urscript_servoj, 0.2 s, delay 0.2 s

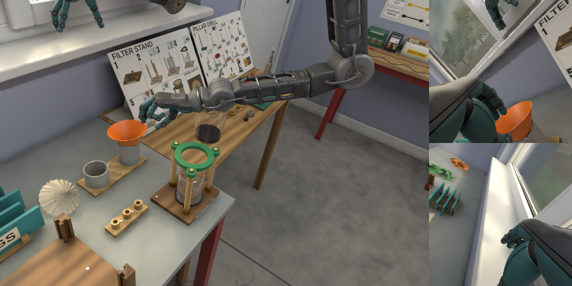R joints 1 22 -14 130 9 -89 24, 459 -209 1136, 0 0 -100, 100 0 0, 96, tips 15 -12 123, 21 106 124, 4 106 125, -13 107 122. L joints -27 19 -26 109 7 -9 -8, 368 69 947, 46 -21 -86, -70 51 -50, 30, tips 15 -24 124, 24 -69 125, 6 -70 125, -10 -40 66. Torso joints 755. Base. Camera 714 735 1489, -53 -58 -62, -80 58 14
servoj([0.0198, 0.3769, -0.2366, 2.2628, 0.1531, -1.5592, 0.4144]) # right
rq_move(0) # right
set_thumb([0.015, -0.012, 0.123]) # right
set_index([0.021, 0.106, 0.124]) # right
set_middle([0.004, 0.106, 0.125]) # right
set_ring([-0.013, 0.107, 0.122]) # right
servoj([-0.4671, 0.3396, -0.4482, 1.8941, 0.1223, -0.1593, -0.1403]) # left
rq_move(175) # left
set_thumb([0.015, -0.024, 0.124]) # left
set_index([0.024, -0.069, 0.125]) # left
set_middle([0.006, -0.070, 0.125]) # left
set_ring([-0.010, -0.040, 0.066]) # left
set_torso([0.755])
set_base([0.000, 0.000, 0.0000])

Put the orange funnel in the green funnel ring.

servoj([-0.4253, 0.3208, -0.4657, 1.8176, 0.1229, -0.1270, -0.1416]) # left
rq_move(199) # left
set_thumb([0.015, -0.028, 0.124]) # left
set_index([0.024, -0.064, 0.126]) # left
set_middle([0.006, -0.065, 0.125]) # left
set_ring([-0.010, -0.040, 0.067]) # left
